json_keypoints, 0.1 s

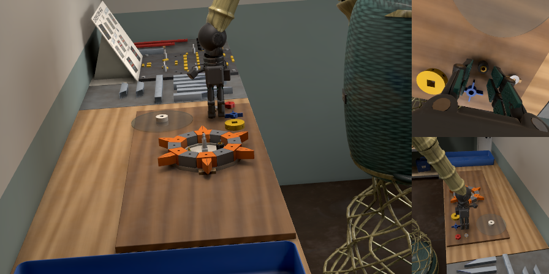R 571 -197 46, 0 0 -100, 7 -100 0, 42. Camera 440 1735 704, 8 -93 -36, -100 -6 -6
{"arm": {"points": [571.3, -196.7, 166.0, 569.2, -165.7, 46.1, 573.6, -227.6, 46.0]}}

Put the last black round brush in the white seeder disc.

{"arm": {"points": [570.4, -197.3, 165.8, 570.8, -185.9, 45.8, 572.3, -207.9, 45.8]}}
